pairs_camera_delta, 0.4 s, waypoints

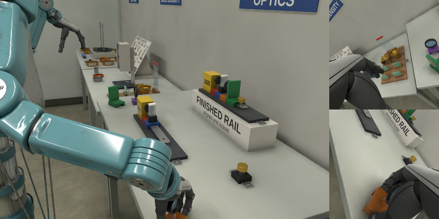R 17 238 616, -2 93 36, 58 -28 76, 46, tips 15 16 124, 21 77 125, 4 77 125. L -416 -276 1271, -1 93 36, -65 27 -71, 96, tips 15 12 123, 21 -106 124, 4 -106 125. Base. Camera 466, 1 -93 -36

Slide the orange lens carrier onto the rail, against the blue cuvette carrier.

R: position x=+1 y=-41 z=+2 rotation rx=-0.1 ry=+2.8 rz=+1.1 grip=-15 thumb thumb_x=+2 thumb_y=+22 thumb_z=-4 index index_x=-1 index_y=-14 index_z=-3 middle middle_x=+0 middle_y=-8 middle_z=-2
